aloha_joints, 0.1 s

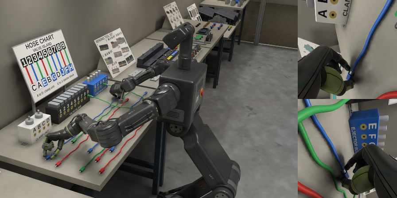R joints 67 45 -90 113 13 -99 53, 503 -278 862, 10 -67 -73, 99 5 9, 6, tips 13 32 123, 15 64 125, 7 43 74, -10 40 66, -21 39 59. L joints 67 68 -89 109 15 -74 48, 503 453 864, 6 67 -74, -100 0 -9, 9, tips 14 -31 124, 16 -66 126, 6 -44 74, -10 -40 66, -22 -39 60. Torso joints 392. Base. Camera -368 1544 1804, 31 -85 -43, -93 -36 5
[1.174, 1.195, -1.557, 1.895, 0.268, -1.296, 0.830, 0.09, 0.014, -0.031, 0.124, 0.016, -0.066, 0.126, 0.006, -0.044, 0.074, -0.010, -0.040, 0.066, -0.022, -0.039, 0.060, 1.168, 0.779, -1.567, 1.965, 0.231, -1.732, 0.929, 0.06, 0.013, 0.032, 0.123, 0.015, 0.064, 0.125, 0.007, 0.043, 0.074, -0.010, 0.040, 0.066, -0.021, 0.039, 0.059, 0.392, 0.000, 0.000, 0.000]

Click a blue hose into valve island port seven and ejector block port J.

[1.170, 1.195, -1.559, 1.890, 0.267, -1.290, 0.832, 0.12, 0.015, -0.030, 0.125, 0.016, -0.063, 0.126, 0.007, -0.043, 0.073, -0.010, -0.040, 0.066, -0.021, -0.040, 0.060, 1.167, 0.780, -1.568, 1.963, 0.231, -1.728, 0.930, 0.12, 0.015, 0.030, 0.124, 0.015, 0.063, 0.125, 0.007, 0.043, 0.074, -0.010, 0.040, 0.066, -0.021, 0.039, 0.059, 0.392, 0.000, 0.000, 0.000]
